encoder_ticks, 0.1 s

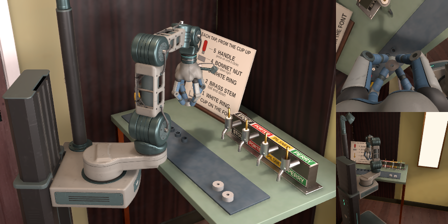R joints -9 -57 -3 108 0 75 -146, 347 307 194, 0 0 -100, -85 -53 0, 32, tips 0 -26 157, 26 0 157, 0 25 157, -25 0 156. Torso joints 559. Base. Camera 382 -1356 1011, -6 88 -46, 100 6 -2
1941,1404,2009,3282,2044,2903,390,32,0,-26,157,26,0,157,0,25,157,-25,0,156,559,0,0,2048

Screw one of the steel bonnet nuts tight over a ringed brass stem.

1970,1440,2055,3203,2043,2936,227,17,0,-17,153,12,0,151,0,11,151,-11,0,150,559,0,0,2048
